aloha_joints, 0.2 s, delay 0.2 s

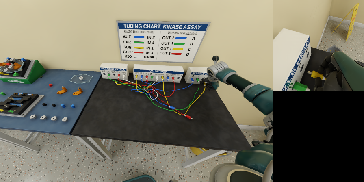R joints 62 77 -68 72 -122 68 -55, 540 -629 35, 51 10 -85, -34 -89 -31, 1, tips 16 35 106, 19 56 107, 7 45 62, -11 43 55, -22 42 51. Torso joints 664. Base. Head -14 46. Camera 131 -26 537, 67 -16 -72, -24 -97 0
[1.076, 1.338, -1.195, 1.251, -2.130, 1.193, -0.959, 0.01, 0.016, 0.035, 0.106, 0.019, 0.056, 0.107, 0.007, 0.045, 0.062, -0.011, 0.043, 0.055, -0.022, 0.042, 0.051, 0.664, 0.000, 0.000, 0.000, -0.245, 0.803]

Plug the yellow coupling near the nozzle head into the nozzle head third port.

[1.078, 1.327, -1.195, 1.236, -2.135, 1.192, -0.962, 0.00, 0.018, 0.045, 0.102, 0.021, 0.046, 0.102, 0.007, 0.045, 0.061, -0.011, 0.044, 0.055, -0.022, 0.042, 0.050, 0.664, 0.000, 0.000, 0.000, -0.247, 0.802]
